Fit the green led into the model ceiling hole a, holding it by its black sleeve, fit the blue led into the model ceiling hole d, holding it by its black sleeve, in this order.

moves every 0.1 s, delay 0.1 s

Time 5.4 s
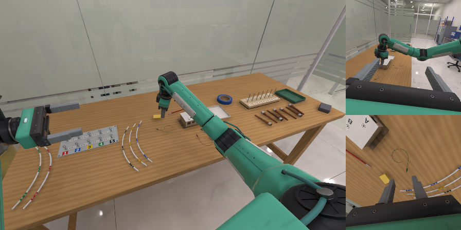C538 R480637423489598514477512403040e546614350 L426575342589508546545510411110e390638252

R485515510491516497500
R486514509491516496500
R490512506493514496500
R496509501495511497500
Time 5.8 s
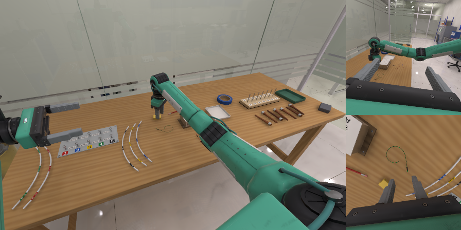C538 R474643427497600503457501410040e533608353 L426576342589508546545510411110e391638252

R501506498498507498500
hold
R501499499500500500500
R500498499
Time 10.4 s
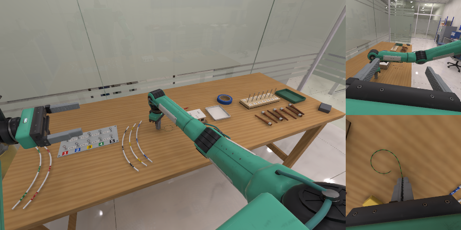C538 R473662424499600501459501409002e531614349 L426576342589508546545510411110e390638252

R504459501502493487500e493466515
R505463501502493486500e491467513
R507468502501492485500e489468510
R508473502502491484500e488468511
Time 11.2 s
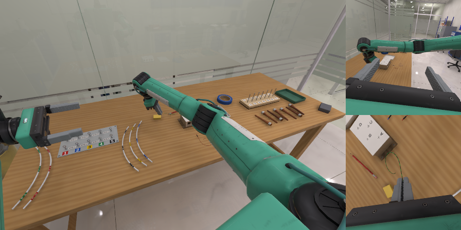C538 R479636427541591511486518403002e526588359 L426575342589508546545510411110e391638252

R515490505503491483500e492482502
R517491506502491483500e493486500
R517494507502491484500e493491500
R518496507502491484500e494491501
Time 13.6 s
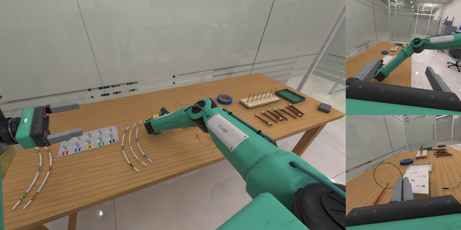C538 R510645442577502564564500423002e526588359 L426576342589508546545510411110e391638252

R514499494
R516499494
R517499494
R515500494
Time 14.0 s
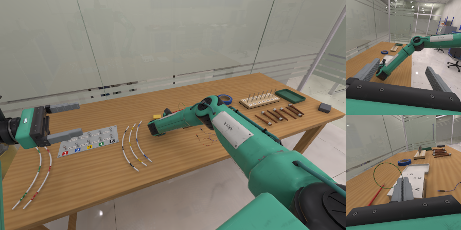C538 R515645440577502564564500423002e531586360 L426576342589508546545510411110e390638252

R510502495
R506504497
hold
hold
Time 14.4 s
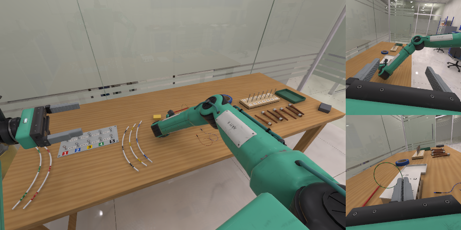C538 R519647439577502564564500423002e535586360 L426576342589508546545510411110e390638252

hold
hold
R500501499
R500502499
R500502499
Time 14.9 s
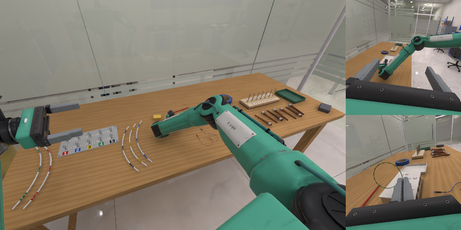C538 R518648439577502564564500423002e534587360 L426576342589508546545510411110e390638252

R500501499
R500501498
R500502498
R500503498
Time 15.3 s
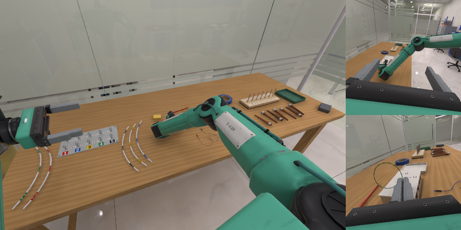C538 R518648439577502564564500423002e534588360 L426576342589508546545510411110e390638252

R500504498
R500504498
R500504498
hold
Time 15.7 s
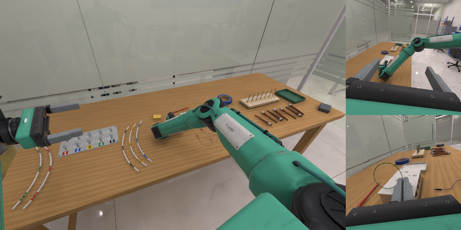C538 R518650439577501564564500423002e533589360 L426576342589508546545510411110e390638252

hold
hold
R500502499
R501501499499500501517
hold
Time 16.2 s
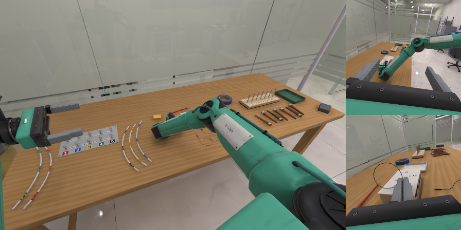C538 R518650439577500564564500423002e533589360 L426576342589508546545510411110e391638253

R501498499
hold
R499497497
R494495494
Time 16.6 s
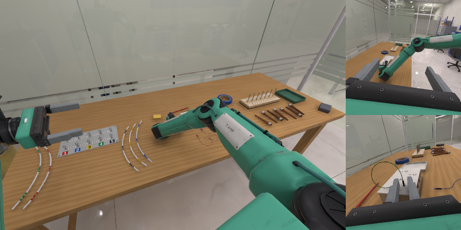C538 R518650439577502564564500423019e534589360 L426576342589508545545510411110e390638252

R488493489
R482490484
R479489481500500500520
R481489483
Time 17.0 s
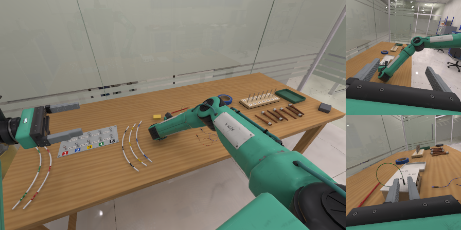C538 R513648434577502564564500423019e532586360 L426576342589508546545510411110e390638252

R486491487
R493495493
hold
hold
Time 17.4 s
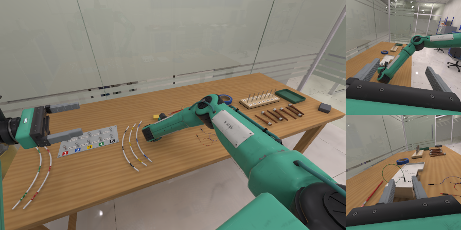C538 R508645430577502564564500423039e530585360 L426576342589508546545510411110e391638252

hold
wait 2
R507494494496500502500
R514488490492500504500
R519485489487499506500
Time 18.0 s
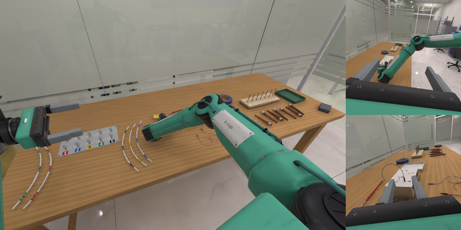C538 R509645429577504564564499423039e532584360 L426576342589508546545510411110e391638252

R519488490483498507500
R518490491482498508500e536474503
R517491492482497508500
R514493494482497507500
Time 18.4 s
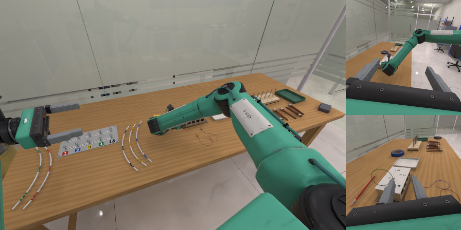C538 R516641425574525562566489426039e548573363 L426576342589508545545510411110e390638252

R512496494481496507500
R512495495482495508500
R515493494482495508500
R517494494483495508500
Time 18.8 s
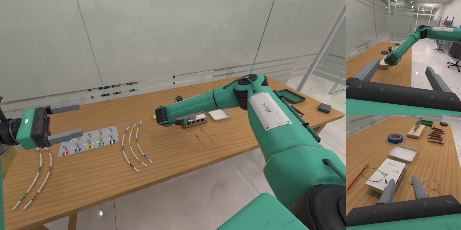C538 R522639423566549557572477435039e562566362 L426576342589508545545510411110e391638252

R517494495483494508500
R516495496483493508500
R515495496483493509500
R514497496484492509500
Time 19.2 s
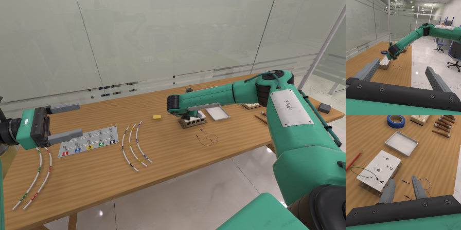C538 R529637422555569547580471448039e577562358 L426576342589508545545510411110e390638252

R514497498485492510500
R512498499485491510500
R511499499485491510500
R507500498485491510500
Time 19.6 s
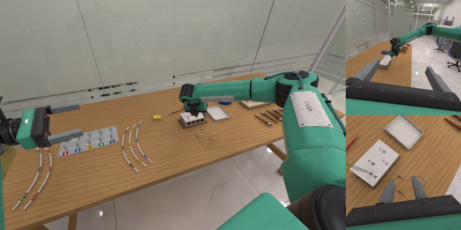C538 R535637421539585535590473465039e589561354 L426576342589508545545510411110e390638252

R505500498486491511500
R504501499487490511500
R506502499487490512500
R505502500487490512500
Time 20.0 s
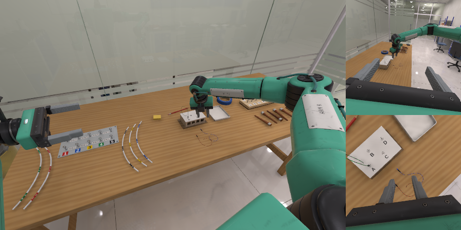C538 R537638421522595520597482483039e595562350 L426576342589508546545510411110e390638252

R505503501488490512500
R502504503490487510500
R502504503493483508500e496503503 Le500500501
R500502501496478505500
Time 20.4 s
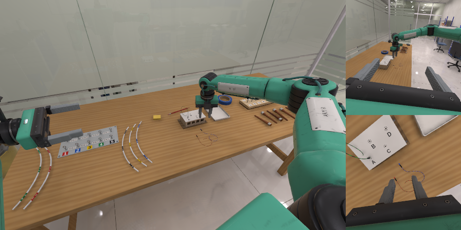C538 R539640422504600505600496500039e597564349 L426576342589508546545510411110e390638252

R500500500499472502500
R499499499501462500500
R500499498501455499500
R500499498501451499500
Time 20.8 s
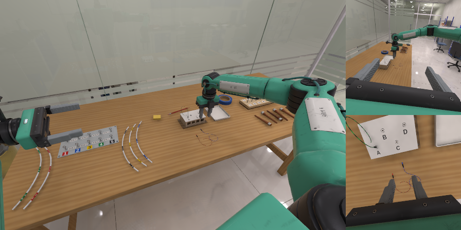C538 R540641423499600502588500548039e597565349 L426576342589508546545510411110e390638252

R500498499501450500500e497499502 Le500500501
R500498499501450500500
R500498499501450500500
R500499498501450499500
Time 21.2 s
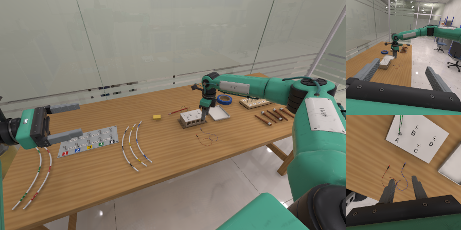C538 R540640423499600502542499591039e597564349 L426576342589508546545510411110e390638252

R500499498501450499500
R499498499501450500500
R499498499500450500500e497499503
R500498498500450500500
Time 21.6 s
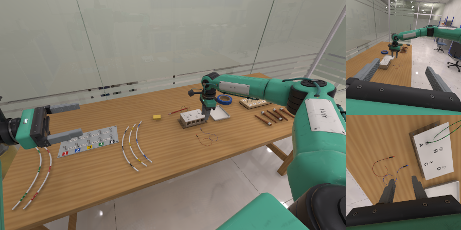C538 R540640423499600502463498593039e597565349 L426576342589508546545510411110e390638252

R500498498501450500500
R500499499501450500500
R500499499501450499500
R499499499501450499500e497499502
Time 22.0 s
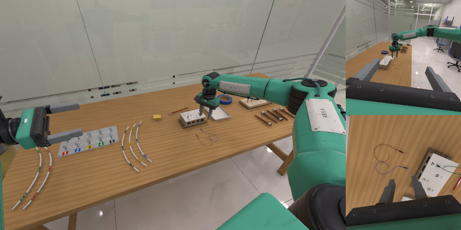C538 R540640423499600502410498545039e597566349 L426576342589508546545510411110e390638252

R499498498501451500500
R500498498501456500500
R500498498500463500500
R500499499500473499500
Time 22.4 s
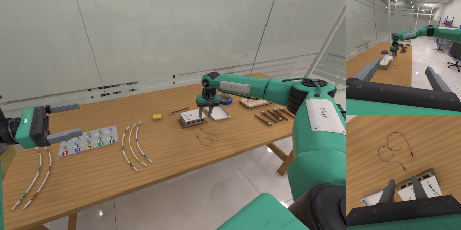C538 R540640423499600502402499479039e597566349 L426576342589508546545510411110e390638252

R499499499500482500500
R499499499501490500500
hold
R500498498
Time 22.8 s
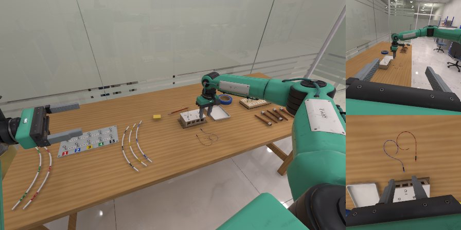C538 R540640423499600502410500457039e597566349 L426576342589508546545510411110e390638252

hold
R500500499500501500477
R500508499
R499518499
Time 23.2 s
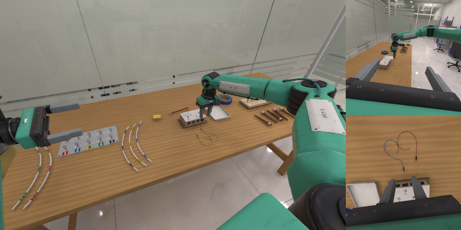C538 R540641423499600502409500458017e597566349 L426576342589508546545510411110e390638252

R499527500500501500500
R499533501e489511506
R499537500500501500500e488510505
R500535499
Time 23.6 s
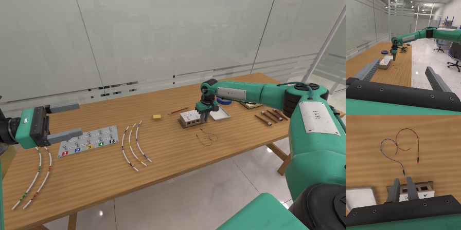C538 R539653423499600501409500458016e594570351 L426575342589508546545510411110e390637252

R500528498
R500522498
R500512499
R500507499
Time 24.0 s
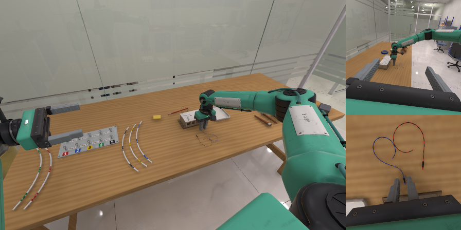C538 R539666423499600501409500459016e591575352 L426577342589508546545510411110e390638252

R499505499
R499505499
hold
hold
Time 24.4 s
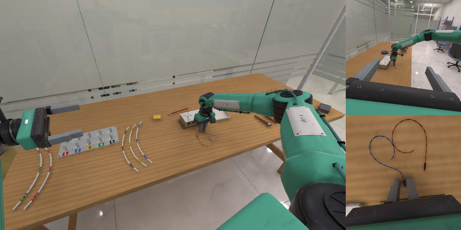C538 R539668424499600502409500459016e591576352 L426576342589508546545510411110e390638252

hold
R499499498
R498497498
hold
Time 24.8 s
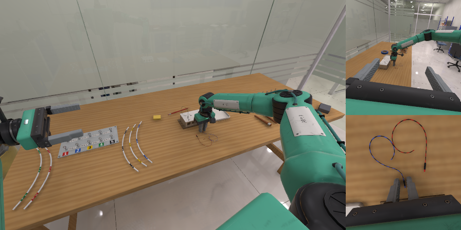C538 R539668423499600501409500459016e591576352 L426577342589508546545510411110e390638252

R499499498
hold
R500499498500500500483
hold
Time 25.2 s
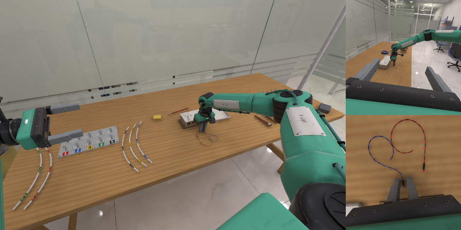C538 R539668423499600502409500459013e591576352 L426576342589508546545510411110e390638252

hold
hold
hold
hold
R505490501
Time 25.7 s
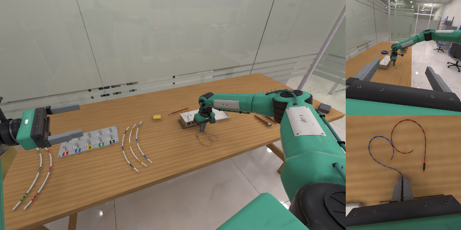C538 R539668423499600501409500459002e591576352 L426577342589508545545510411110e390638252

R510480503
R510469503499502502500
R505463501497505504500
R501463500495509507500
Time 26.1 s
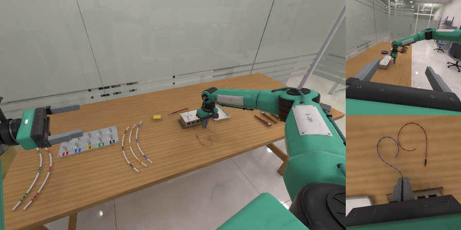C538 R542659424497600500408498461002e593574351 L426577342589508545545510411110e390638252

R497466499493511509500
R497470499492513510500
R497472499492513511500
R497477500492514512500
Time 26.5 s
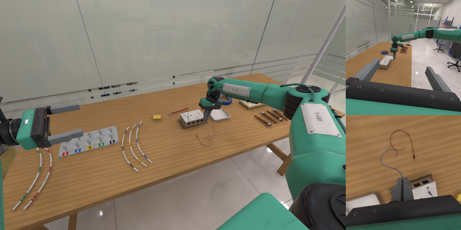C538 R542646424484598492404482478002e597571349 L426577342589508546545510411110e390638252

R496480500492514512500
R496483501491514511500
R496484502492514511500
R496484502492513512500
